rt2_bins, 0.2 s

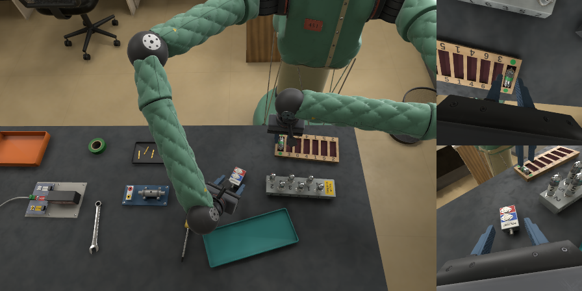R 773 -261 39, -76 24 -60, 30 95 -1, 62. L 593 -112 52, 0 0 -100, 2 -100 0, 28. Camera 1130 -169 954, -47 -16 -87, -18 98 -8

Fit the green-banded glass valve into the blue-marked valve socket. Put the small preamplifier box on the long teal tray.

0 120 131 119 128 128 128 110 128 128 117 128 128 128 189
